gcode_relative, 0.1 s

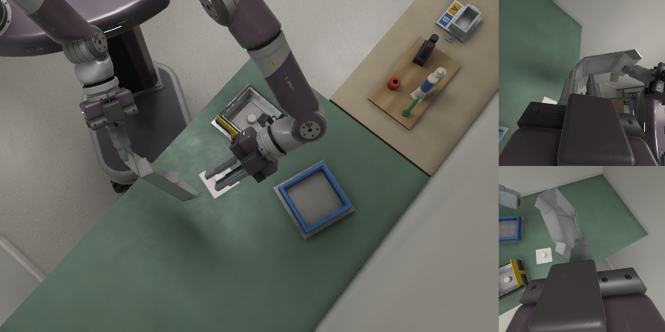R 460 28 312, 80 0 -61, 18 -96 23, 0. L 563 185 295, 11 -87 -47, -76 -38 53, 22. Base. Camera 818 149 1314, -24 10 -96, 32 95 2

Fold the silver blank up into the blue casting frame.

T1 G91 G1 X-0.2 Y-0.7 Z0.1 A0.0 B0.0 C0.0 S0.0
T2 G91 G1 X-0.4 Y-0.6 Z0.4
M100 (base) 0.5 1.7 0.4
